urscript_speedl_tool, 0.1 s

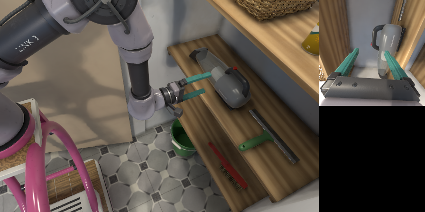R 191 541 478, 91 0 41, 0 100 0, 80. Camera 1069, 4 82 57, 100 -5 0

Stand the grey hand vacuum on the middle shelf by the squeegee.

halt
